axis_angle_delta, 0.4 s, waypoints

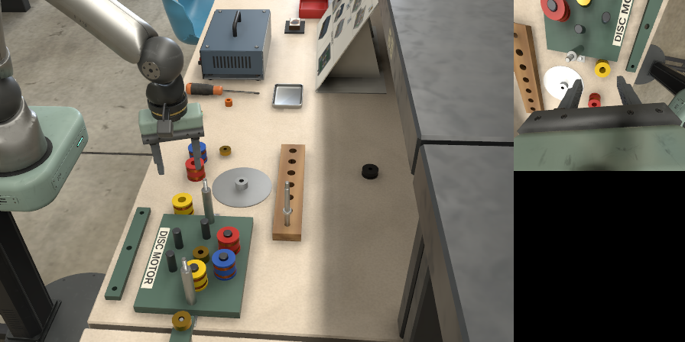R 472 -145 138, 1 0 -100, -97 -26 -1, 60. Camera 726 -932 782, -10 76 -64, 99 10 -4

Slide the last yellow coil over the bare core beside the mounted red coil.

position: -0.9 0.9 -7.2; rotation: 0.00 0.03 -1.00 5.1
